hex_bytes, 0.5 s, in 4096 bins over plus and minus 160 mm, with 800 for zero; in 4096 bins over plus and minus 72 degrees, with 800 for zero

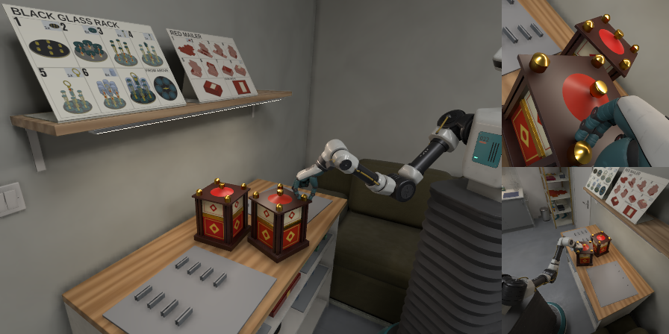R 220 486 1037, 1 100 1, -96 0 26, 28, tips 15 25 124, 24 68 125, 7 69 125, -10 40 63, -22 39 57. Base. Camera 724, 0 33 94, 100 0 0

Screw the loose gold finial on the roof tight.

8027FF7FF7FB7FE17DB3C8008008008008008008008008008018008198007FE80D800800800
